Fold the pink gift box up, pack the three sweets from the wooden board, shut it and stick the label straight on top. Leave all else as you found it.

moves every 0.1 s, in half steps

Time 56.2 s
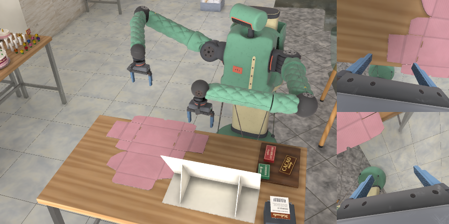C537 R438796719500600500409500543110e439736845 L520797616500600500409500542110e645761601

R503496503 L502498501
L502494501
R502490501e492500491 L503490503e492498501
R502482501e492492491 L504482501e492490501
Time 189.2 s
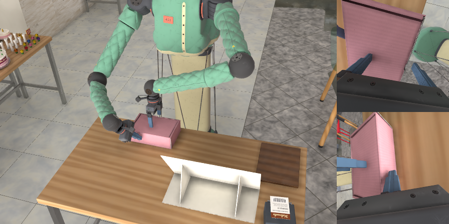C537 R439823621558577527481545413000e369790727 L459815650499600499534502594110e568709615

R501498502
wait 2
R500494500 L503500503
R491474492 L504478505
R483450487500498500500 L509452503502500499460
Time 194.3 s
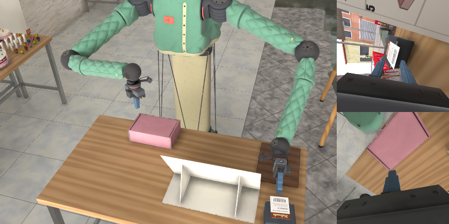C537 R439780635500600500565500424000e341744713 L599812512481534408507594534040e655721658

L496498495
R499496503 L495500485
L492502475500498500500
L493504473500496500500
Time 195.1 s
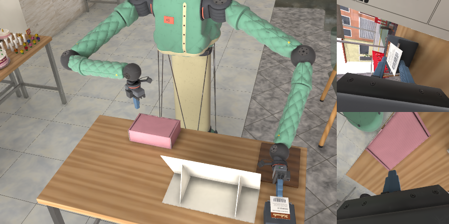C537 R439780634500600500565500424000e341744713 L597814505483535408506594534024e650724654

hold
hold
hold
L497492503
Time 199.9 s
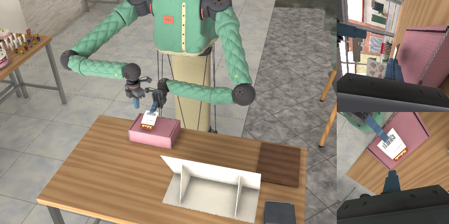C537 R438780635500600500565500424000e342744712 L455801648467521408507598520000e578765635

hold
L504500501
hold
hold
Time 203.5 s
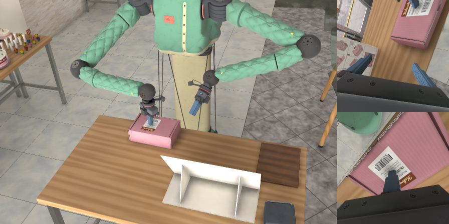C537 R453815641499600500565500424000e351762715 L510794632450569447513566574109e656711656

R509484533
R512502544
R514516544
R509518529
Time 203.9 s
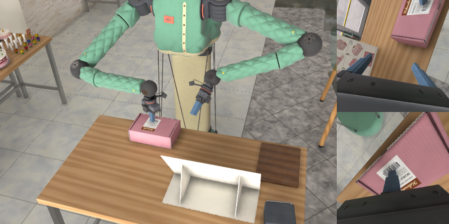C537 R455814648500600500565500424000e350763717 L512793631450570450515564575109e657710657

R504512511
R499510504
R499508504
R499498504
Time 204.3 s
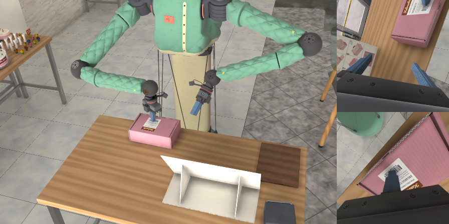C537 R456816650499600499565500424000e350764718 L512793631450570449514564575109e656710657

R499484504
R499464504
R497444503500500500540
R478428505500500500540 L499496504
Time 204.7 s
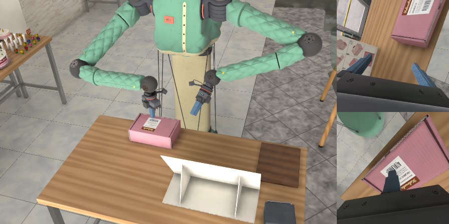C537 R456808650500600500565500424008e349761717 L511793631450570449515564575109e656710657

R457416504500500500540
R433418507500500500540
R419428510500500500540
R413432510500500500540
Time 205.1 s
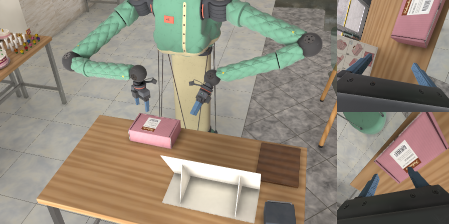C537 R443793651499600500565500424079e339751722 L511793631450570449515564575109e656710657

R421440509502500499531
R439452505
R464470505500500500500
R482482502
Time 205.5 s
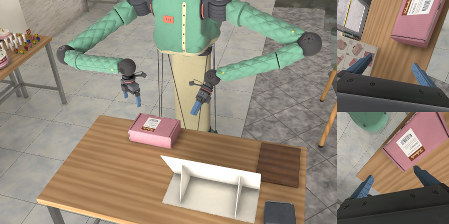C537 R430783652500600500565500424110e332744728 L511793631450570449515564575109e657710657

R492492502
hold
hold
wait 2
L497498503
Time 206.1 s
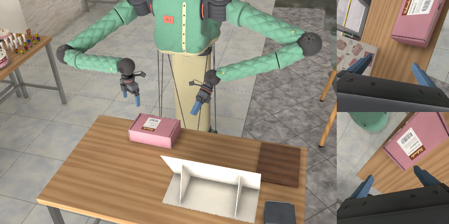C537 R429782652500600500565500424110e331743729 L511793631450570449515564575109e657710657

hold
L497498503
hold
hold
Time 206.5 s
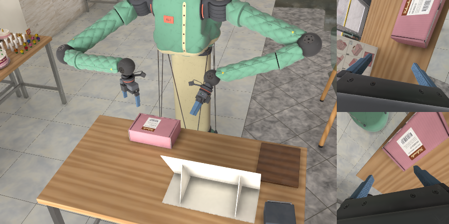C537 R429782652500600500565500424110e331743729 L511793631450570449515564575109e656710657

R499498503
hold
hold
hold
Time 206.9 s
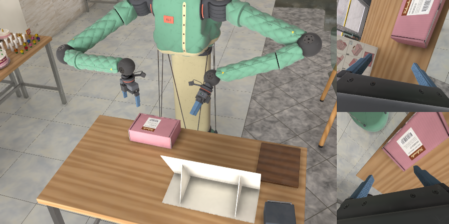C537 R429782652500600500565500424110e331743729 L511793631450570449515564575109e656710657

done
